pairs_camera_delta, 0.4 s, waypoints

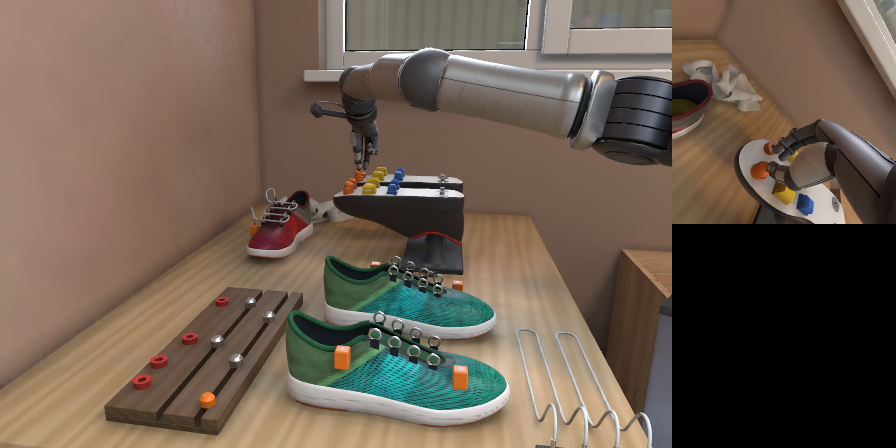R 54 -129 1223, -1 96 28, 29 -26 92, 11, tips 14 30 103, 19 53 105, 5 53 105, -8 34 56. Base. Camera 382, 0 -96 -27

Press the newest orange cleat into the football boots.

position x=-3 y=-13 z=-8 rotation rx=-0.4 ry=+0.5 rz=-0.4 grip=+24 thumb thumb_x=-3 thumb_y=-20 thumb_z=+3 index index_x=+0 index_y=+5 index_z=+0 middle middle_x=+0 middle_y=+5 middle_z=+0 ring ring_x=+0 ring_y=+0 ring_z=+0 | base forward=+0 left=+0 turn_left=+0.0
